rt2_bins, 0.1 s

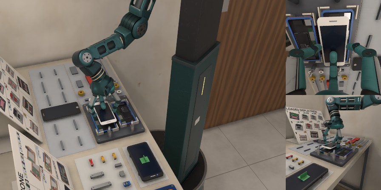R 92 370 49, 1 0 -100, 91 42 1, 52, tips 0 -44 152, 41 24 153, 9 -5 134. Base. Camera -661 1200 1030, 43 -64 -63, -82 -58 3

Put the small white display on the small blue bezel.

0 120 117 128 128 128 128 190 128 128 128 128 128 128 128 128 128 128 128 128
